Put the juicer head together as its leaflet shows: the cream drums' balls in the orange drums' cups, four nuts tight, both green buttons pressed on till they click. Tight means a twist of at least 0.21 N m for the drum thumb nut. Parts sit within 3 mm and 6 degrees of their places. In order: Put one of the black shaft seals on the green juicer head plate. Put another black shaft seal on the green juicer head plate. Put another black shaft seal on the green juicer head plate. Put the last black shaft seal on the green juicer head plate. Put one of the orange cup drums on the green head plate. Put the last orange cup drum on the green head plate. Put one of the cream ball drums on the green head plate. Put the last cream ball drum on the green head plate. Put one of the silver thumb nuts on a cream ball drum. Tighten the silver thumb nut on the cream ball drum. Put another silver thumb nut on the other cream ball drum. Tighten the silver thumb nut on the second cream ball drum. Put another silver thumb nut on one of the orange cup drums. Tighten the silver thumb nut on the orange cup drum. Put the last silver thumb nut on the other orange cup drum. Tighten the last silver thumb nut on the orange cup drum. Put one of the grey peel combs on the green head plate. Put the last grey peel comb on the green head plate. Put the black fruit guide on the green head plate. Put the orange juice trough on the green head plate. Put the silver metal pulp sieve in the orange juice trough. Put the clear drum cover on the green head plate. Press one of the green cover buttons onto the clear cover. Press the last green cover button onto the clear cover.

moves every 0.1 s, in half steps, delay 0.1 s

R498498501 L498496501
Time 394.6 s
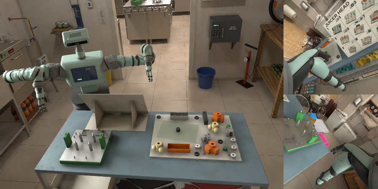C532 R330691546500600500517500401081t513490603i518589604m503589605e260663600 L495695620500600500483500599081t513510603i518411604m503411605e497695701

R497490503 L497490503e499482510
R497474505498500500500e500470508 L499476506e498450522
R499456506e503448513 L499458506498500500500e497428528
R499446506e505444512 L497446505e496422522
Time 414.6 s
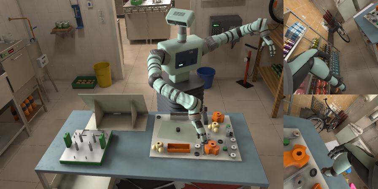C532 R557723480500600499520500402040t513513605i520565606m505566605e504670559 L701669628500600500463500593081t513510603i518411604m503411605e684657715

R482538509
R485532506
R489522506
R495512504
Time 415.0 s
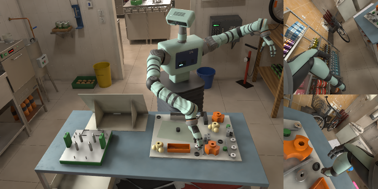C532 R554731481500600500520500402040t513513605i520565606m505566605e500674559 L701670627500600500463500593081t513510603i518411604m503411605e684657715

R497506502
R498502501
hold
hold
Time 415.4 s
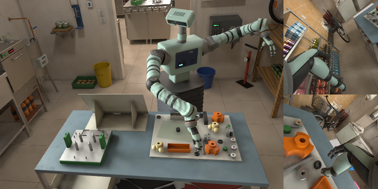C532 R553734481500600500520500402040t513513605i520565606m505566605e501676560 L701670627500600500463500593081t513510603i518411604m503411605e684657715

hold
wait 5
R500498503
hold
R498498501
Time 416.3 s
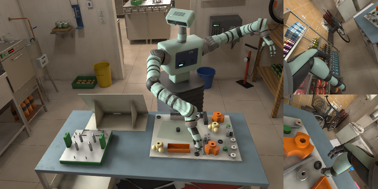C532 R554734481500600500520500402040t513513605i520565606m505566605e501676559 L701670627500600500463500593081t513510603i518411604m503411605e684657715

hold
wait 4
R498516501502498499500
R500536500
R501546502
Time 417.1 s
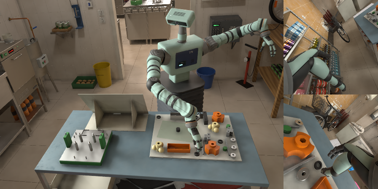C532 R554735481500600500520500402040t513513605i520565606m505566605e501677560 L701670627500600500463500593081t513510603i518411604m503411605e684657715

R501546502
R498536501
R497522502
R498510504
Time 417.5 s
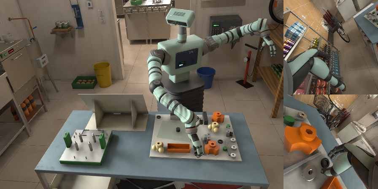C532 R554745481500600501520501402040t513513605i520565606m505566605e505682560 L701670627500600500463500593081t513510603i518411604m503411605e684657715

hold
hold
Ri501500500
Rt500503500i501497500m500497500
Rt500505500i500495500m500495500
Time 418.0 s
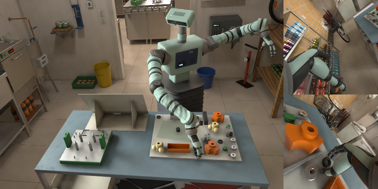C532 R554747481500600500520500402040t513513605i520565606m505566605e506683561 L701670627500600500463500593081t513510603i518411604m503411605e684657715

Ri500495500
Rt500505500i500494500m500495500
Rt500504500i500494500m500495500
R497494502t500504500i500494500m500495500
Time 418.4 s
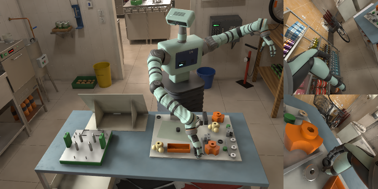C532 R554747481500600500520500402030t513518605i520561606m505560605e506683561 L701670627500600500463500593081t513510603i518411604m503411605e684657715

R497488502t500504500i500493500m500495500
R498480501t500500499i500498500m500498500
R498476501t500504499i499498499m500500499
R497474502
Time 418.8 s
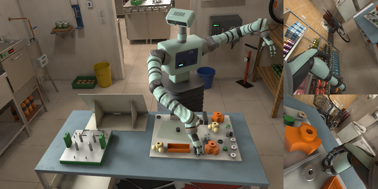C532 R554745481500600500520500402025t513519605i521557606m505556605e505682560 L701670627500600500463500593081t513510603i518411604m503411605e684657715

R497474502
R497484502
hold
R498496501
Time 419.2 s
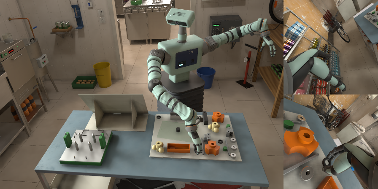C532 R554741481500600500520500402025t512519604i520557605m505557605e503679560 L701670627500600500463500593081t513510603i518411604m503411605e684657715

hold
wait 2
R485474506
R470448513500502500500
R456430518500504500500
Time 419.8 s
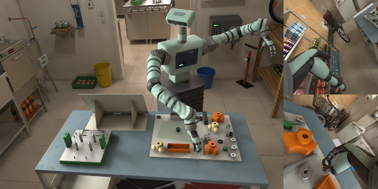C532 R552737481500600500520500402025t512519604i520557605m505558605e501678560 L701670627500600500463500593081t513510603i518411604m503411605e684657715

R444418522502504499500
R439416526502504499500e429456516
R441418525502504499500
R448426521502504499500
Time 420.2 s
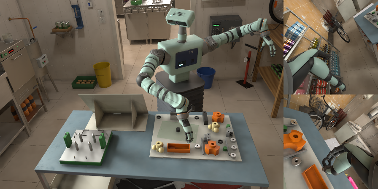C532 R541720486501600500517500401025t512520604i520557605m505558605e486668562 L701669627500600500463500593081t513510603i518411604m503411605e684657715

R458438517
R467452512501502502500
R476466511501502502500
R486480508502502499500
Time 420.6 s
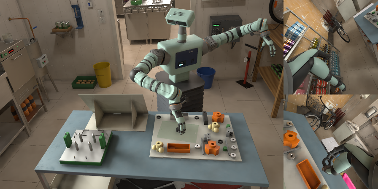C532 R532709489500600500515500401025t512520604i520557605m505558605e477660565 L701670627500600500463500593081t513510603i518411604m503411605e684657715

R495492504
hold
hold
hold
B498497501
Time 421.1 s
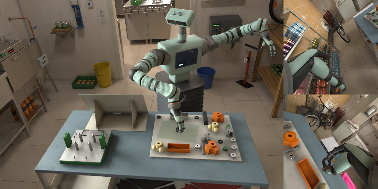C532 R532707489501600501515500401025t512520604i520557605m505558605e475659566 L701670627500600500463500593081t513510603i518411604m503411605e684657715

B494492501
B490486502
B486480503
B482473504
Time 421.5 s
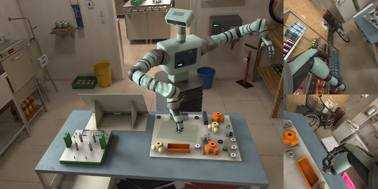C532 R529707490501600501515501401025t512520604i520557605m505558605e471659567 L699670629499600500463500593081t513510603i518411604m503411605e680657717

B478468505
B475463505
B472459506
B469455507
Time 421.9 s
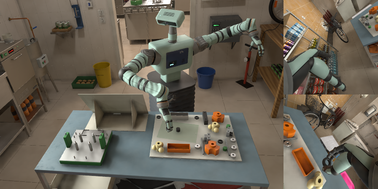C532 R515707494501600501516500401025t512520604i520557605m505558605e457659569 L682670634500600500462500592081t513510603i518411604m503411605e663657722

B466451507
B464448507
B463445508
B462443508
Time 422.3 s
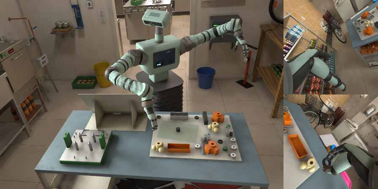C532 R494707498501600501519500402025t512520604i520557605m505558605e434659573 L658670643500600500460500591081t513510603i518411604m503411605e637657730

B460442508
B460441509
B460441509
B460442508
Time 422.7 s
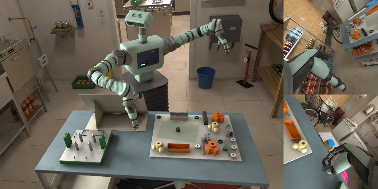C532 R468707503501600501521500402025t512520604i520557605m505558605e406659576 L628670652500600500457500590081t513510603i518411604m503411605e605657738

B461444508
B463445508
B465448508
B467451507
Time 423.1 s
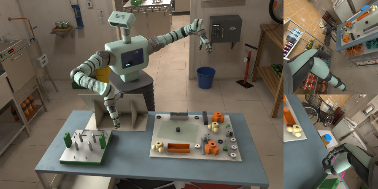C532 R442707508501600501524500403025t512520604i520557605m505558605e379659578 L598669660500600500455500589081t513510603i518411604m503411605e574657746

B469455506
B471459506
B475463506
B479468505
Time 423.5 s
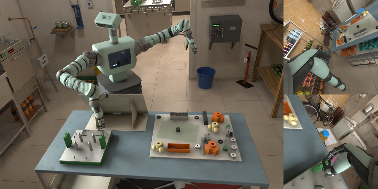C532 R421708510501600501526501403025t512520604i520557605m505558605e357659580 L574669666500600500453500588081t513510603i518411604m503411605e548657752

B482474504
B485480503
B490486502
B494491501
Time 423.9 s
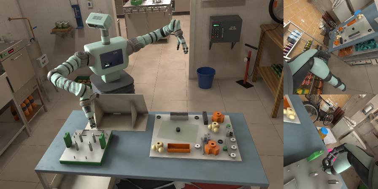C532 R408708512501600501527500404025t512520604i520557605m505558605e344659581 L560669669500600500452500588081t513510603i518411604m503411605e533657755

hold
hold
hold
hold
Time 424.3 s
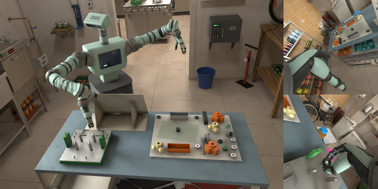C532 R407708512501600501527500404025t512520604i520557605m505558605e342659581 L557670670500600500452500588081t513510603i518411604m503411605e530657755

hold
hold
hold
hold
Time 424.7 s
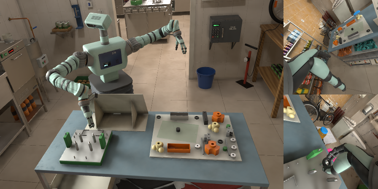C532 R407707512501600501527500404025t512520604i520557605m505558605e341659581 L558670670500600500452500588081t513510603i518411604m503411605e530657755

hold
E504500
E523500
E554500
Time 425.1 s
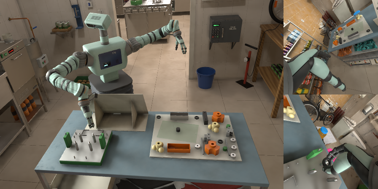C532 R407708512501600501527500404025t512520604i520557605m505558605e342659581 L558670670500600500452500588081t513510603i518411604m503411605e530657755

E588500
E613500
E625500
E619500
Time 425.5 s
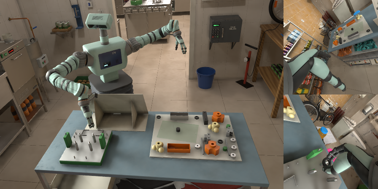C532 R407707512501600501527500404025t512520604i520557605m505558605e342659581 L558670670500600500452500588081t513510603i518411604m503411605e530657755

E598500
E563500
hold
hold
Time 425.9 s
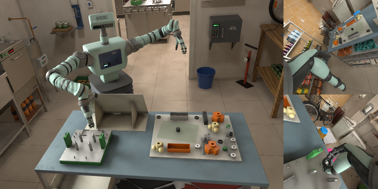C532 R407707512501600501527500404025t512520604i520557605m505558605e342659581 L558670670500600500452500588081t513510603i518411604m503411605e530657755

hold
hold
hold
hold
R475508507500502500500
